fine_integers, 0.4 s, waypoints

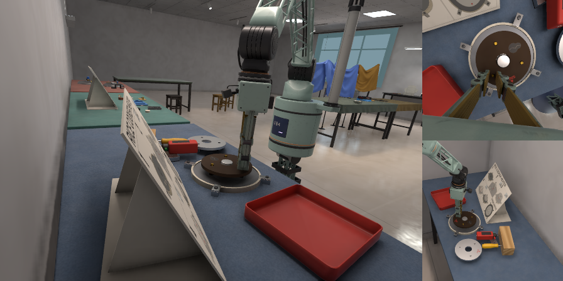R 787 486 68, 0 0 -100, -55 -84 0, 21. Camera 1217 1007 336, -49 -82 -30, -87 49 8
78723,48630,6788,-30110,8934,15,2138

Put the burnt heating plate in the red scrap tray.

78650,48580,6775,-30109,8931,11,44
